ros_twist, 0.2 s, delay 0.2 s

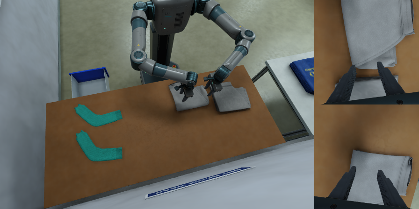R 682 -64 984, -3 0 -100, -100 1 3, 54. L 684 139 984, -4 0 -100, -100 1 4, 54. Base. Camera 1119 -411 2034, -37 13 -92, 25 97 4

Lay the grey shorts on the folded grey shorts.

right_twist: {linear: {x: 0.042, y: -0.005, z: -0.059}, angular: {x: 0.02, y: 0.04, z: 0.00}}
right_gripper: {position: 0.054}
left_twist: {linear: {x: 0.047, y: 0.015, z: -0.061}, angular: {x: 0.02, y: 0.04, z: 0.00}}
left_gripper: {position: 0.054}
cmd_vel: {linear: {x: 0.000, y: 0.000}, angular: {z: 0.00}}
